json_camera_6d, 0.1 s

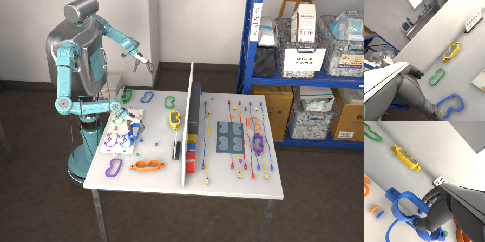R -283 58 2284, 0 80 60, 100 3 -4, 41, tips 15 19 124, 21 74 125, 4 75 125. L -263 -336 2529, -1 80 60, -99 -10 12, 96, tips 15 12 123, 21 -106 124, 4 -106 125. Base. Camera 1483, 1 -80 -60
{"right": {"position": [-0.283, 0.058, 2.284], "rotation": [0.054, -0.600, 0.798, 0.999, 0.033, -0.042], "gripper": 0.041, "thumb": [0.015, 0.019, 0.124], "index": [0.021, 0.074, 0.125], "middle": [0.004, 0.075, 0.125]}, "left": {"position": [-0.263, -0.336, 2.529], "rotation": [-0.159, 0.591, -0.791, -0.987, -0.100, 0.123], "gripper": 0.096, "thumb": [0.015, 0.012, 0.123], "index": [0.021, -0.106, 0.124], "middle": [0.004, -0.106, 0.125]}, "base": [0.000, 0.000, 0.000]}

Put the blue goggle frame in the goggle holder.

{"right": {"position": [-0.314, 0.074, 2.264], "rotation": [0.071, -0.599, 0.798, 0.997, 0.051, -0.051], "gripper": 0.026, "thumb": [0.016, 0.028, 0.123], "index": [0.021, 0.067, 0.124], "middle": [0.004, 0.071, 0.124]}, "left": {"position": [-0.263, -0.336, 2.529], "rotation": [-0.158, 0.592, -0.790, -0.987, -0.100, 0.123], "gripper": 0.096, "thumb": [0.015, 0.012, 0.123], "index": [0.021, -0.106, 0.124], "middle": [0.004, -0.106, 0.125]}, "base": [0.000, 0.000, 0.000]}
